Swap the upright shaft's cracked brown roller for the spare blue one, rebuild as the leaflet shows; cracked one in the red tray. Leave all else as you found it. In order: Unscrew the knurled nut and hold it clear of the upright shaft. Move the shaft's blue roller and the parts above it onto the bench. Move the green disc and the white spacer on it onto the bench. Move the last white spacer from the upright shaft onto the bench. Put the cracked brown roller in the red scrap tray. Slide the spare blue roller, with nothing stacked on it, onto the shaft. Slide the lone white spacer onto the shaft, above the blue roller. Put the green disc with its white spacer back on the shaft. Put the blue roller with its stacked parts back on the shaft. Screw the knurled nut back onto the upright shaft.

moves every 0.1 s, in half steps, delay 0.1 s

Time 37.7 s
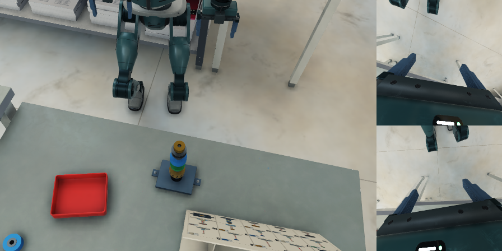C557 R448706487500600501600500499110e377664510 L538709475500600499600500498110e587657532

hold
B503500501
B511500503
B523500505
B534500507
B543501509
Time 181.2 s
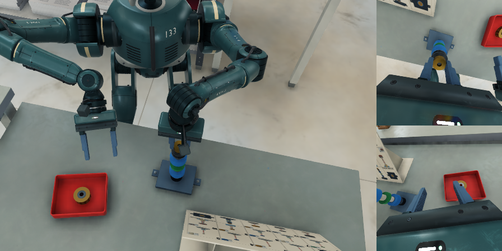C557 R454724358516564425402500480067e376671423 L509709361500600500401500515029e557679413

L500500500500500500513
hold
hold
hold
L500500500500476500500
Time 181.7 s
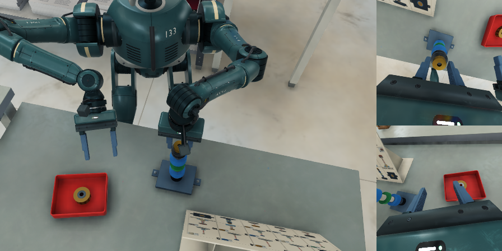C557 R454724358516564425402500480067e376671423 L509709361500600500401500515042e557679413

L500500500500434500500e500486504
L500500500500406498500
L500500500500398498500
L500500500500396500500
L500500500500396500500e500488506
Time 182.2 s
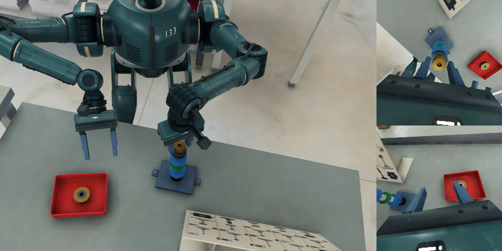C557 R454724358516564425402500480067e376670423 L509709361500600500416500445042e557677414

L500500500500396500500
L500498500500396500500
L500500498500396500500e498486506
L500500500500396498500
L500500500500396498500
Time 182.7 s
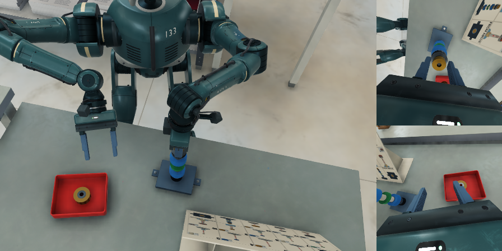C557 R454724358516564425402500480067e376671423 L509709361500600500501500400042e557674415

L500500500500396500500e498488506
L500500500500396500500
L500500500500398498500
L500500500500398498500e496486506
L500500500500396500500
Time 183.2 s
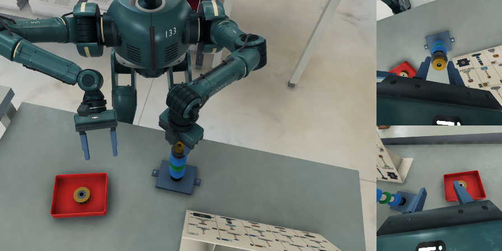C557 R454724358516564425402500480067e376671423 L509709361500600500584500446042e556671417

L500500500498396500500e498484508
L500500500500396500500
L500500500500396500500
L502500500500396498500e494484510
L500500500500420500500
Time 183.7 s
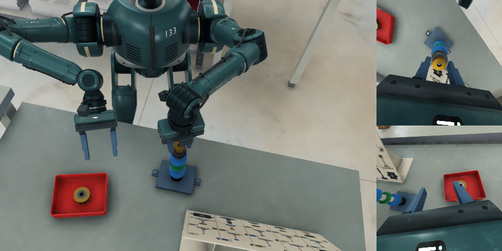C557 R454724358516564425402500480067e376670422 L509709361500600500591500541042e555667418

L498498500500462500500
hold
hold
L502500500500502500478
hold
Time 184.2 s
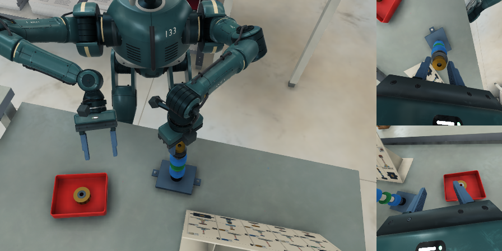C557 R454724358516564425402500480067e376670422 L508709361500600500577500564042e554665419

hold
L500500502500500500500
L500500502500508500500
L500500502500546500500
L500500502500588500500e504510496
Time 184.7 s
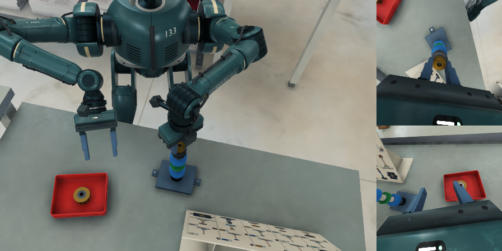C557 R454724358516564425402500480067e376670422 L509709361500600500582500558029e554666419

L500500502500606500500
L500500502500610502500
L500500502502610502500e504512492
L500500502502612502500
L500500502502612502500
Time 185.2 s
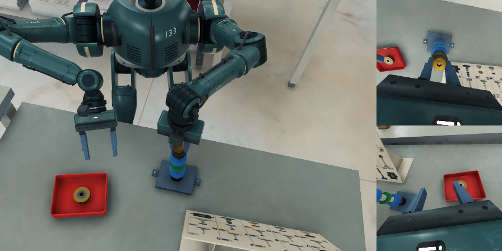C557 R454723358516564425402500480067e376670423 L508709361500600499593499462029e555669417

L500500502502610502500e504512494
L502500502502608502500
L502500502502608502500
L502500502502610500500e502512494
L502500500502604500500
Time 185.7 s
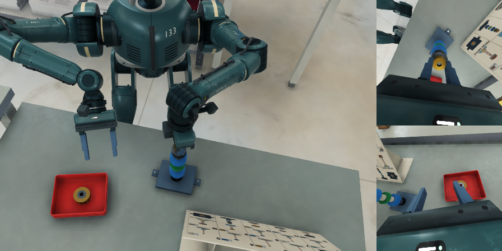C557 R454724358516564425402500480067e376670423 L508709361500600499513499401029e557673416

L502500500502578500500
L502500500502552500500
L502500500502540500500
L502500500502538500500e498500500
L502500500502538500500
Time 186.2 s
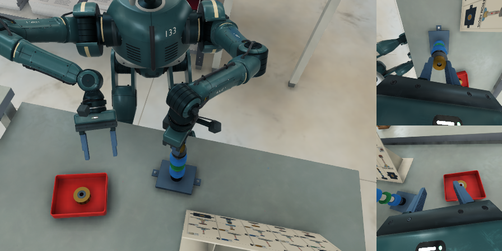C557 R454724358516564425402500480067e376670422 L508709361500600499453499412029e557676414

L502500500502538500500
L502500500502538500500
L502500500502538500500
L500500500502538500500
L500500500502536500500e496498500
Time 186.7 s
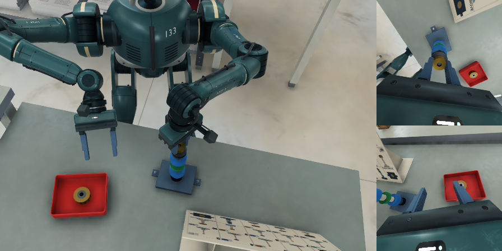C557 R454724358516564425402500480067e376670423 L508709361499600500425499434029e557677414

L500500500500528500500
L500500500500520500500
L500500500500516500500
L500500500500514500500
L500500500500514500500
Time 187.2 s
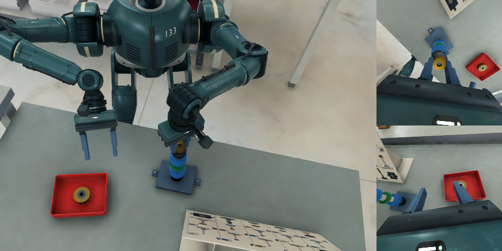C557 R454724358516564425402500480067e376670422 L508709361499600500413499450029e557677414

L500500500500498500500
hold
hold
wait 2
L500500500500498500521
hold
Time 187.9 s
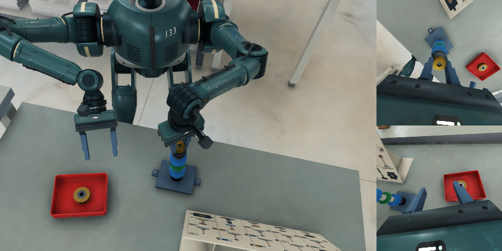C557 R454724358516564425402500480067e376670422 L508709361499600500413499450029e557677414

L500500500500500500500
hold
hold
hold
L500494500
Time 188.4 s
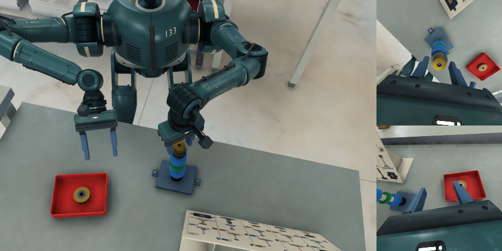C557 R454724358516564425402500480067e376670422 L508709361499600500413500450050e557677414

L500480500
L502462502
L508444506e488464516
L526444517e509454526
L551460533e547460535
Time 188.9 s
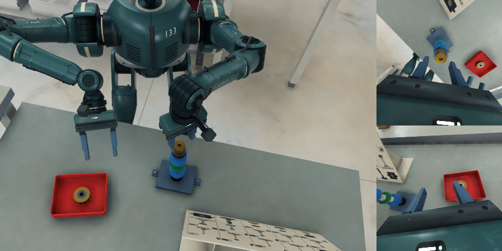C557 R454724358516564425402500480067e376670423 L510700362499600500413499450050e555672415

L571480546e577474542
L581490552e587482548
L581492554e583484554
L579494552e575492552
L569494544
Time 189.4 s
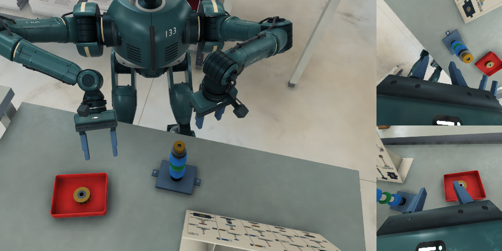C557 R454724358516564425402500480067e376670423 L530695376499600499413499450050e574665428

L549496531
L528498519
hold
hold
L500500500
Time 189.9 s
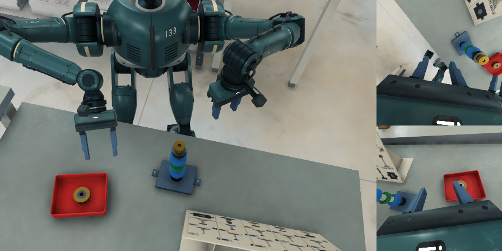C557 R454724358516564425402500480067e376670423 L539694382499600500413499450050e584666436

hold
hold
hold
hold
hold
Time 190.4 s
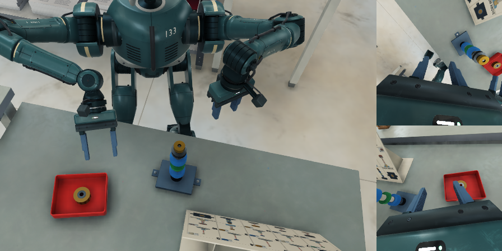C557 R454724358516564425402500480067e376670423 L539694382499600500413499450050e584666436

hold
hold
hold
hold
hold
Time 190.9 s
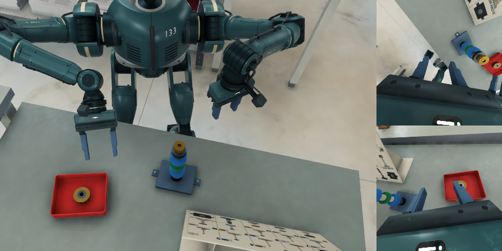C557 R454724358516564425402500480067e376670423 L539694382499600500413499450050e584666436

done
